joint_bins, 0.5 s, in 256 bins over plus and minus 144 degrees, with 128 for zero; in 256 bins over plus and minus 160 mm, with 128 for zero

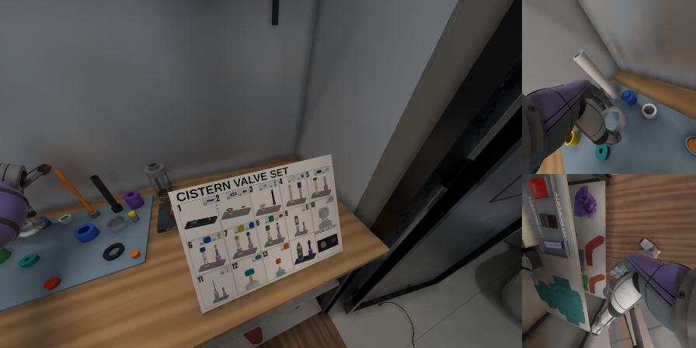R joints -22 30 -9 104 -101 43 -116, 140 -107 677, 11 99 -12, 17 -14 -97, 96, tips 15 -12 123, 21 106 124, 4 106 125, -13 107 122. L joints 49 54 17 57 5 -84 60, 378 741 902, 0 0 -100, 14 -99 0, 49, tips 15 -14 124, 24 -77 125, 6 -78 125, -10 -41 57. Torso joints 440. Base. Head 9 37. Camera 168 13 1337, 79 12 -61, 15 -99 0

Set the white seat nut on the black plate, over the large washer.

128 128 128 128 128 128 128 255 128 128 128 128 128 128 128 128 128 128 128 128 128 129 127 146 132 113 126 90 128 128 128 128 128 128 128 128 128 128 128 128 128 128 128 128 128 128
